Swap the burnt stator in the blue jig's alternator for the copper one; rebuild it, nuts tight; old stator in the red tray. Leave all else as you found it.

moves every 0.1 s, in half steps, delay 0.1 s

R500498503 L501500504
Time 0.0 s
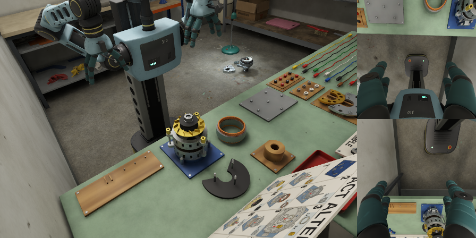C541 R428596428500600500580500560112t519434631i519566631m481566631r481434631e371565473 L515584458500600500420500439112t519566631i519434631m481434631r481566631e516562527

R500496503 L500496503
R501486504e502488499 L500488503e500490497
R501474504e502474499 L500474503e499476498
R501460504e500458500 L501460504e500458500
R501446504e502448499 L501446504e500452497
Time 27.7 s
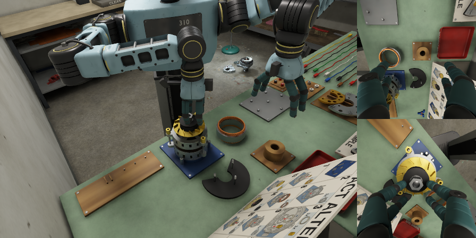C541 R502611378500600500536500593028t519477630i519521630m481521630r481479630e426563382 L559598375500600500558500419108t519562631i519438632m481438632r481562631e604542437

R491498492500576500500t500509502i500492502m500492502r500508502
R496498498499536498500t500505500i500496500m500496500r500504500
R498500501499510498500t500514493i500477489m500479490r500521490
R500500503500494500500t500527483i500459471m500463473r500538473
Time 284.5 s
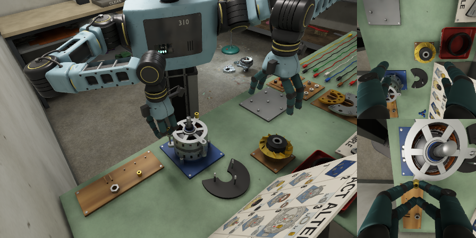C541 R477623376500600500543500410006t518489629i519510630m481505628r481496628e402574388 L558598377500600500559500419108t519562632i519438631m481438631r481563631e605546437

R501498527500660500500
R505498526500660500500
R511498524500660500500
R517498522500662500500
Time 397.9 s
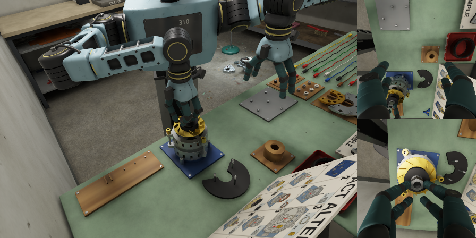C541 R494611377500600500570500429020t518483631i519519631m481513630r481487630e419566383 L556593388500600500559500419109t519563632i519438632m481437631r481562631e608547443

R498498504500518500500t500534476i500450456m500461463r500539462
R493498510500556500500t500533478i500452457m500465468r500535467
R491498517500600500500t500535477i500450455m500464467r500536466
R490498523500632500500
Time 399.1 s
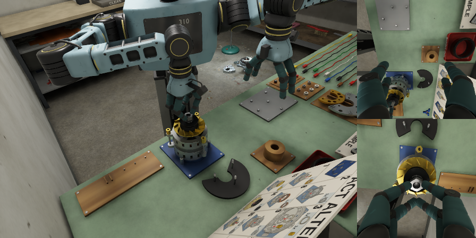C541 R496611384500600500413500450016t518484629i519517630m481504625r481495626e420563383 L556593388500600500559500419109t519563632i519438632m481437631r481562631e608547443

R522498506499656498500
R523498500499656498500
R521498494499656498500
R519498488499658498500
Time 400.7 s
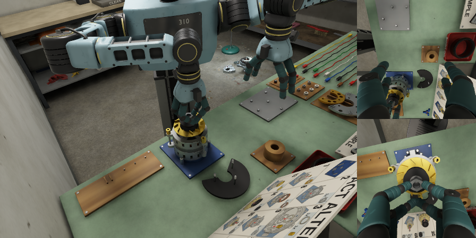C541 R499611375500600500594500533016t519484629i519516630m481504625r481495626e423556384 L556593388500600500559500419109t519563632i519438632m481437631r481562631e608547443

hold
hold
hold
R500496503500496500500t499527485i500457469m500471477r500530476
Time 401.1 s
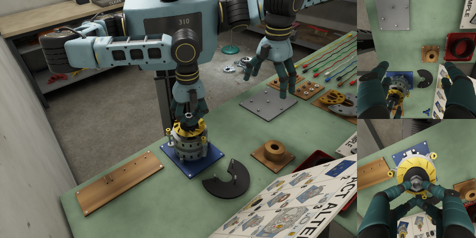C541 R499611375500600500596500527016t519484629i519516630m481504625r481495626e423556384 L556593388500600500559500419109t519563632i519438632m481437631r481562631e608547443

R500496503500492500500t500510497i500483493m500489494r500512494
R500496503500490500500t500499500i500501500m500501500r500499500
R500496503500488500500t500497500i500503500m500503500r500497500
R500498503500488500500t500496500i500505500m500504500r500496500
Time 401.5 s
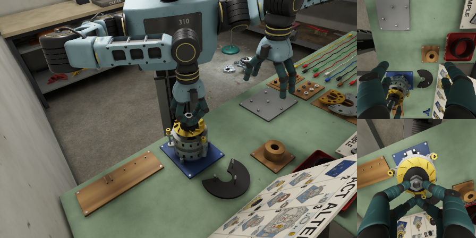C541 R499611375500600500595500531022t519481630i519519631m481507626r481493627e423556384 L556593388500600500559500419109t519563632i519438632m481437631r481562631e608547443

R502498503500480500500t500489501i500510500m500516503r500485503
R506500505498444501500t500489501m500518504r500483504
R511500511498402501500t500494501m500516504r500484504
R512500516500370500500m500510502
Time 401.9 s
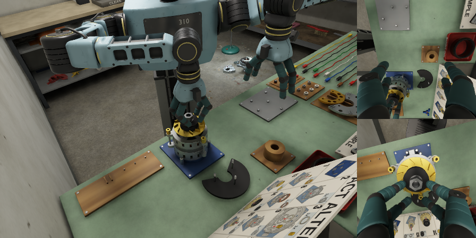C541 R500611376500600500584500554041t519470631i519528631m481523630r481477630e424556383 L556593388500600500559500419109t519563632i519438632m481437631r481562631e608547443

R513498520500354500500r500494500
R510498523500348500500m500503501r500497500
R505498526500346500500r500498500
R499500526500346500500
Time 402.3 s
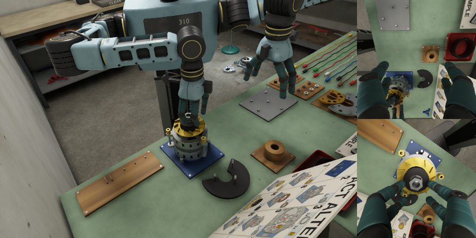C541 R503611379500600500519500598042t519471631i519529631m481528631r481472631e426558383 L556593388500600500559500419109t519563632i519438632m481437631r481562631e608547443

R494498525500346500500
R488500524500346500500
R484500522500346500500
R482500519500346500500
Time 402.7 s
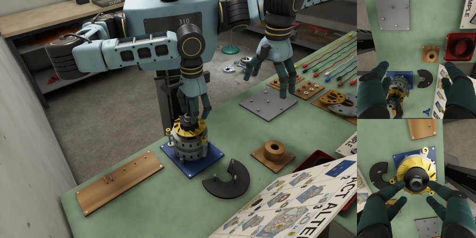C541 R501611383500600500439500579042t519471631i519529631m481529631r481472631e425560383 L556593388500600500559500419109t519563632i519438632m481437631r481562631e608547443

R478498517500346500500
R476498511500346500500
R474498505500346500500
R473500501500346500500
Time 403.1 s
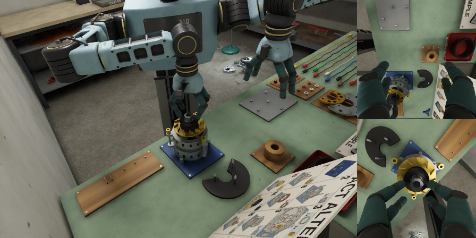C541 R498611384500600500400500506042t519471631i519529631m481529631r481472631e422562383 L556593388500600500559500419109t519563632i519438632m481437631r481562631e608547443

R474500495500346500500
R476500491500346500500
R480500487500344500500
R482498483500344500500e484504502
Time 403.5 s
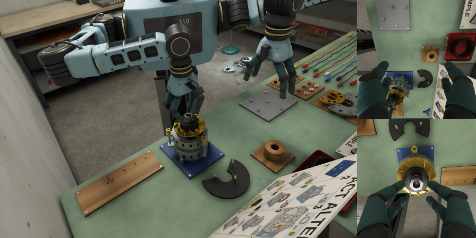C541 R495611383500600500429500430042t519471631i519529631m481529631r481472631e418564383 L556593388500600500559500419109t519563632i519438632m481437631r481562631e608547443

R487498480500344500500
R491498479500346500500
R497500477500346500500t500504500i500496500m500497500r500503500
R503500478500346500500t500510498i500486497m500485496r500515497
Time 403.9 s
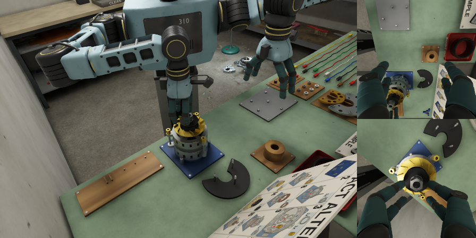C541 R493611379500600500506500400040t519472631i519528631m481528631r481472631e417565383 L556593388500600500559500419109t519563632i519438632m481437631r481562631e608547443

R505500481500352500500t500504500i500496500m500495500r500504500
R506500485500384500500t500511501i500490501m500489501r500511501
R504498492500424500500t500510501i500491501m500492501r500508501
R502498499500464500500t500513495i500481493m500481493r500519493
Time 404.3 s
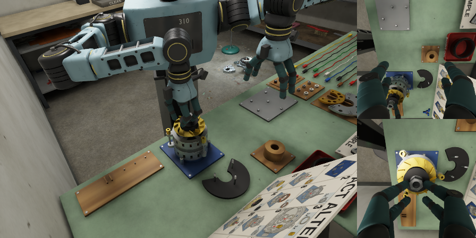C541 R494611377500600501568501426021t519482632i519519631m481516631r481484631e419566383 L556593388500600500559500419109t519563632i519438632m481437631r481562631e608547443

R498498501499490498500t500524486i500463477m500465477r500536477
R497500502499504498500t499535475i500451456m500458460r500543460
R496498505499518498500m500464466r500536465
R493496510500558500500t500536475i500450455m500463465r500537464
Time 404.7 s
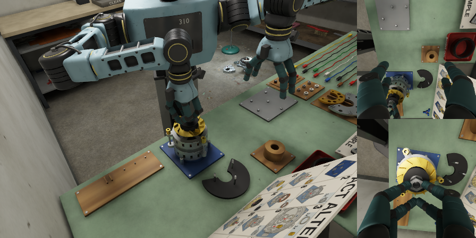C541 R494611376500600500569500428017t518484630i519517630m481504626r481495626e419566383 L556593388500600500559500419109t519563632i519438632m481437631r481562631e608547443

R489496516500600500500t501536476
R490496523500634500500
R492496526500648500500
R498496527500656500500e498486501
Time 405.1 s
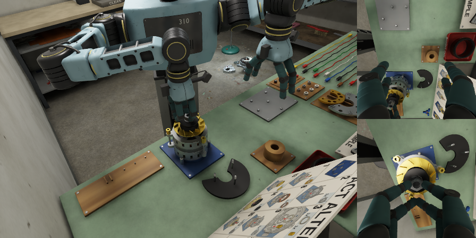C541 R493611379500600500515500401016t519484630i519517630m481504626r481495626e418566383 L556593388500600500559500419109t519563632i519438632m481437631r481562631e608547443

R502496526502658499500
R507498525502658499500
R513496523502658499500
R517496519502658499500
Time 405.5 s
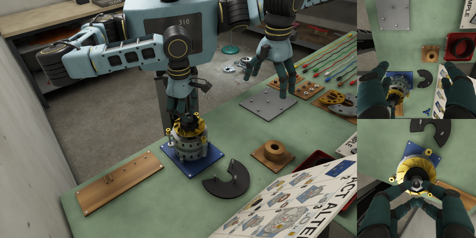C541 R494611383500600500435500424016t519484630i519517630m481504626r481495626e418564383 L556593388500600500559500419109t519563632i519438632m481437631r481562631e608547443

R519496515500658500500
R521498511500658500500
R522498506499658498500
R523496500499658498500
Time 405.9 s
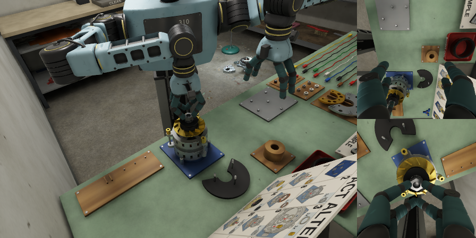C541 R498611384500600501400500501016t519484630i519517630m481504626r481495626e422562383 L556593388500600500559500419109t519563632i519438632m481437631r481562631e608547443

R522496493499658498500
R519496488499658498500
R516496485499658498500
R511496481500658500500
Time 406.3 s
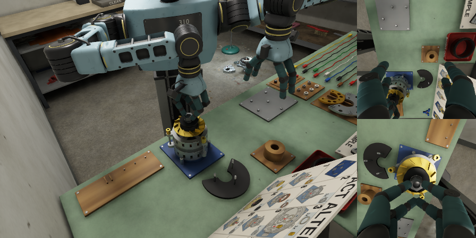C541 R501611383500600500436500577016t519484630i519517630m481504626r481495626e425561383 L556593388500600500559500419109t519563632i519438632m481437631r481562631e608547443

R507496480500658500500
R501496479498658501500
R496496478498658501500t499535477i500450454
R491496479498658501500e497482502
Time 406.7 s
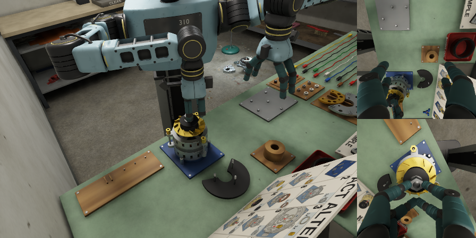C541 R502611379500600500517500599016t519484630i519517630m481504626r481495626e426559383 L556593388500600500559500419109t519563632i519438632m481437631r481562631e608547443

R485496481498658501500e492480503
R482496483498658501500
R480496487500650500500
R484496492500610500500
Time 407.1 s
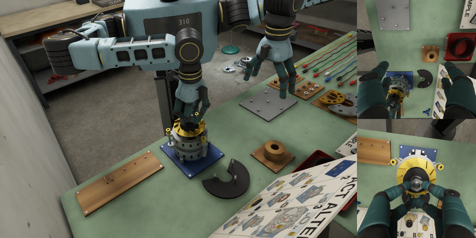C541 R500611376500600500586500552016t518484630i519516630m481504626r481495626e424557383 L556593388500600500559500419109t519563632i519438632m481437631r481562631e608547443

hold
hold
hold
hold
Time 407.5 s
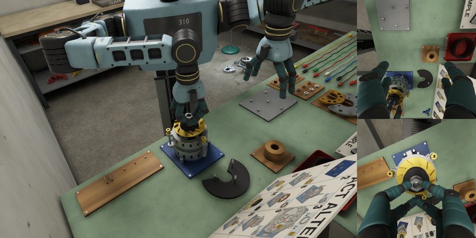C541 R499611375500600500596500527016t518484630i519517630m481504626r481495626e423556384 L556593388500600500559500419109t519563632i519438632m481437631r481562631e608547443

hold
R498496501500496500500t500528484i500457468m500470475r500531475
R498496501500492500500t500510496i500483492m500488493r500512493
R500496503500490500500t500499500i500501500m500501500r500499500
R500496503500488500500t500497500i500503500m500503500r500497500
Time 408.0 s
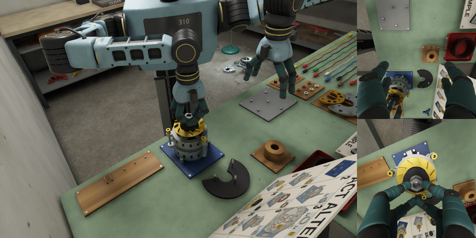C541 R499611375500600500595500530019t518482630i519518630m481506626r481494626e423556384 L556593388500600500559500419109t519563632i519438632m481437631r481562631e608547443

R500496503500488500500t500496500i500505500m500504500r500496500
R502498503500480500500t500488501i500511500m500516503r500484503
R506500508500444500500i500509500m500518504r500482504
R511500511500402500500t500494500m500516503r500484503
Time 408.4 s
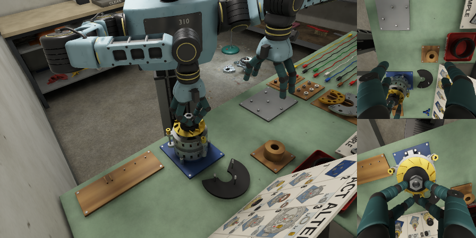C541 R500611376500600500591500542039t518472631i519527631m481518629r481481629e424556383 L556593388500600500559500419109t519563632i519438632m481437631r481562631e608547443

R512500516500368500500t500499500i500502500m500510502r500491502
R512498519500352500500r500495501
R510498523500346500500m500503501
R505500526500344500500
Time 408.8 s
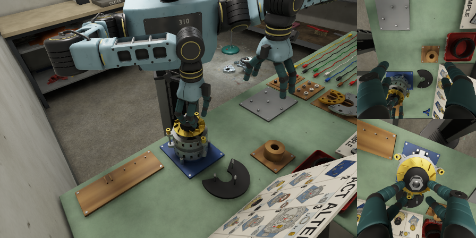C541 R502611378500600500538500593042t518471631i519529631m481528631r481472631e426558383 L556593388500600500559500419109t519563632i519438632m481437631r481562631e608547443

R501500527499344498500r500499500
R494500525499344498500m500501500r500499500
R488500524499344498500
R484498522500344500500
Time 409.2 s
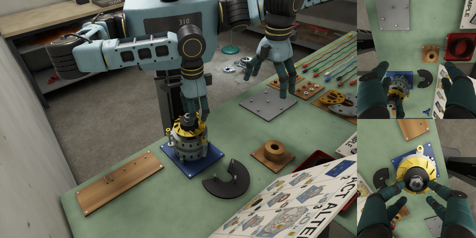C541 R502611382500600500455500589042t518471631i519529631m481529631r481472631e425560383 L556593388500600500559500419109t519563632i519438632m481437631r481562631e608547443

R480498520500344500500
R477498515500344500500
R475500509500344500500
R474500505500344500500
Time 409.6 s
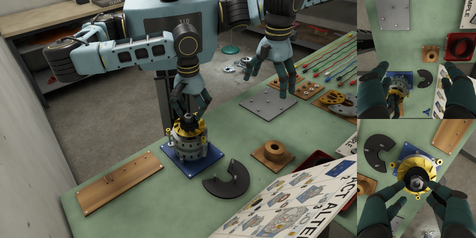C541 R499611384500600500403500524042t518471631i519529631m481529631r481471631e423562383 L556593388500600500559500419109t519563632i519438632m481437631r481562631e608547443

R474500499500344500500
R474498495500344500500
R476498491500344500500
R479498486500344500500e484506502
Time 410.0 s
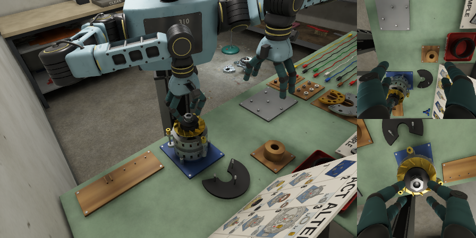C541 R495611383500600500418500443042t518471631i519529631m481529631r481471631e419564383 L556593388500600500559500419109t519563632i519438632m481437631r481562631e608547443

R484500482500344500500e484502502
R487500480500344500500
R493500478500344500500
R497498477500344500500t500504500i500497500m500497500r500503500
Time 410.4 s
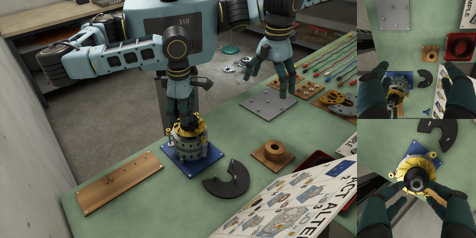C541 R493611380500600501490501401042t518471631i519529631m481529631r481471631e417565383 L556593388500600500559500419109t519563632i519438632m481437631r481562631e608547443

R503498478500344500500t500510498i500485497m500484497r500516497
R508500481500350500500t500504500i500496500m500496500r500504500
R507500487500384500500t500511501i500490501m500489501r500511501
R505500494499424498500t500510501i500491501m500492501r500508501
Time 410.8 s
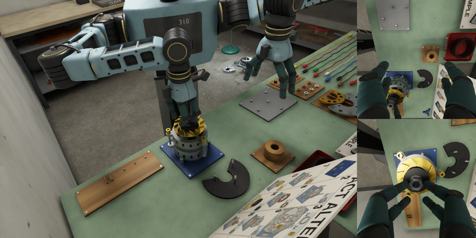C541 R494611377499600501564501424026t518479631i519521630m481520631r481480631e419566383 L556593388500600500559500419109t519563632i519438632m481437631r481562631e608547443

Rt500505499i500493499m500492498r500507498
R498498501499490498500t500516491i500473486m500474486r500526486
R498500501500504500500t500530481i500456467m500460469r500540469
R497498502500518500500t500535476i500451456m500461463r500539463
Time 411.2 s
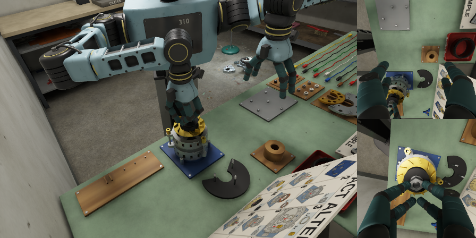C541 R495611376500600500575500434017t518483630i519517630m481505626r481495626e419566383 L556593388500600500559500419109t519563632i519438632m481437631r481562631e608547443

R492496509500556500500i500452457m500465466r500535466
R489496516500600500500t501536476i500451455m500463465r500537465
R489496521500634500500
R492496526500652500500t500535477
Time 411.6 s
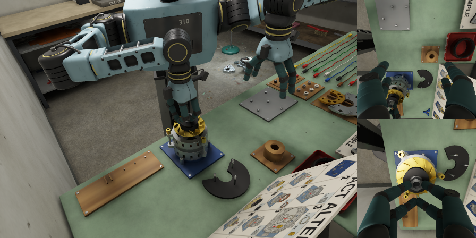C541 R494611378500600500540500409016t519484629i519516630m481505626r481496626e418566383 L556593388500600500559500419109t519563632i519438632m481437631r481562631e608547443

R496496528500658500500
R501496527502660499500
R505498526502660499500e503488500
R511498524502660499500
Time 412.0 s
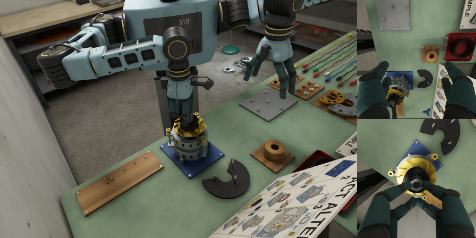C541 R494611382500600500457500410017t518484629i519516630m481505626r481496626e418565383 L556593388500600500559500419109t519563632i519438632m481437631r481562631e608547443

R516496521500660500500
R521496517499660498500
R523496510499660498500
R524496505499660498500
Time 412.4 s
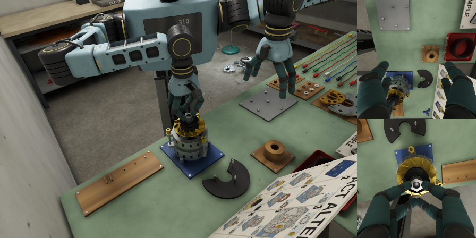C541 R497612384500600500403500476017t518484629i519516630m481505626r481496626e421563383 L556593388500600500559500419109t519563632i519438632m481437631r481562631e608547443

R523496500499660498500
R522496496499660498500
R520496490499660498500
R516496485499658498500
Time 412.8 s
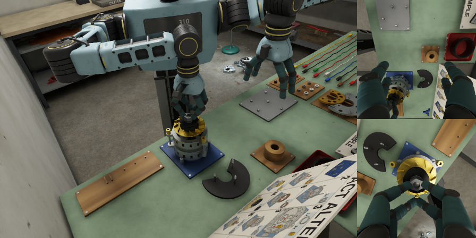C541 R501612383500600500419500559017t518484629i519516630m481505626r481496626e424561383 L556593388500600500559500419109t519563632i519438632m481437631r481562631e608547443

R511496481499658498500i500450454
R507496480499660498500
R503496478499660498500
R497496477500660500500e500480503
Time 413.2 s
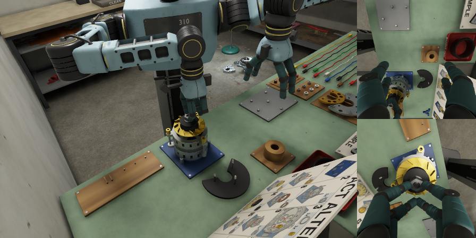C541 R502612380500600500493500600016t518484629i519516630m481505626r481496626e426560383 L556593388500600500559500419109t519563632i519438632m481437631r481562631e608547443

R491496479500660500500e497482502
R487496480498660501500
R482496483498660501500
R479496486498650501500
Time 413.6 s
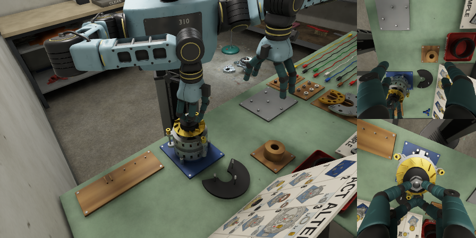C541 R501612376500600500573500569016t518484629i519516630m481505626r481496626e425558383 L556593388500600500559500419109t519563632i519438632m481437631r481562631e608547443

R484496492500610500500
R489496496500564500500
hold
hold
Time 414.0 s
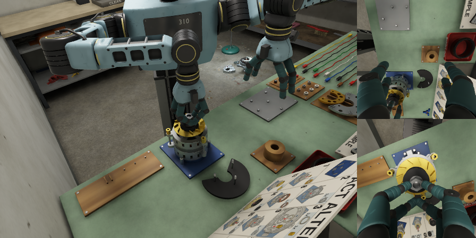C541 R499612375500600500596500528016t518484629i519516630m481505626r481496626e423557383 L556593388500600500559500419109t519563632i519438632m481437631r481562631e608547443

hold
hold
R498496501500496500500t501528485i500457468m500469475r500530475
R500496503500492500500t500510497i500483493m500488494r500512494
R500496503500488500500t500499500i500501500m500501500r500499500
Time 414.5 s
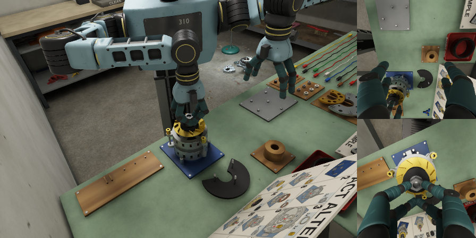C541 R499612375500600500596500527017t519483630i519517631m481505626r481495626e423557383 L556593388500600500559500419109t519563632i519438632m481437631r481562631e608547443

R500498503501488502500t499497500i500503500m500503500r500497500
R500498503501488502500t500496500i500505500m500504500r500496500
R501498504500480500500t500489501i500511500m500516503r500484503
R506500508500444500500t500489501m500517504r500482504
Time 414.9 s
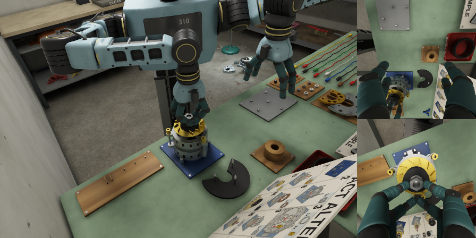C541 R500611375500600500594500534026t518479630i519521631m481509627r481491627e424557383 L556593388500600500559500419109t519563632i519438632m481437631r481562631e608547443

R511500511500402500500t500494500i500506500m500516503r500484503
R512500516500368500500t500499500r500490502
R513498520500352500500m500506501
R508500524500346500500r500497501
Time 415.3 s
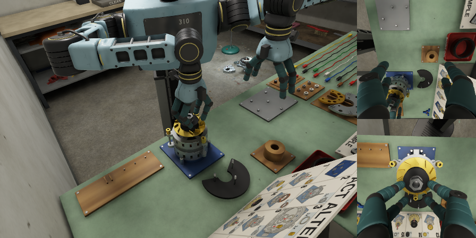C541 R501611377500600500565500576042t518471631i519529631m481526630r481474631e425558383 L556593388500600500559500419109t519563632i519438632m481437631r481562631e608547443

R505498526499344498500
R499498526499344498500
R494500525500344500500r500499500
R488500524500344500500
